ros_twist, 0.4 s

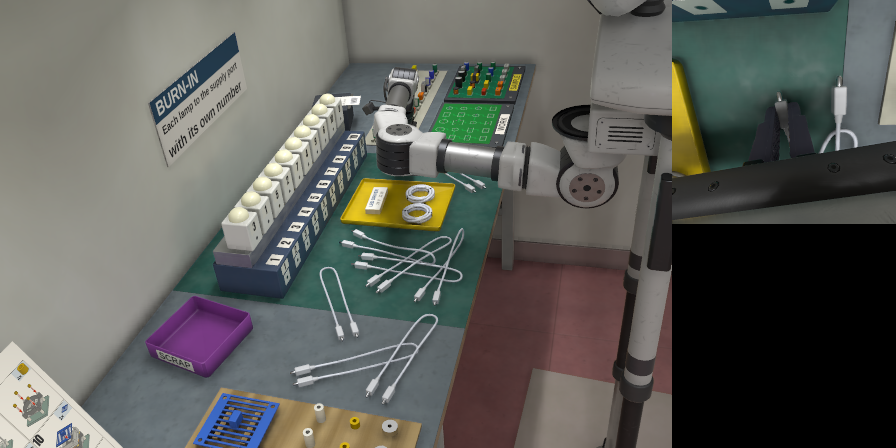R 727 -352 14, 17 3 -98, 19 -98 0, 11. Base. Camera 209 1192 926, 35 -75 -56, -93 -34 -13

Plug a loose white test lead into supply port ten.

twist: {linear: {x: 0.086, y: -0.009, z: 0.030}, angular: {x: 0.00, y: 0.00, z: -0.40}}
gripper: {position: 0.000}
cmd_vel: {linear: {x: 0.000, y: 0.000}, angular: {z: 0.000}}
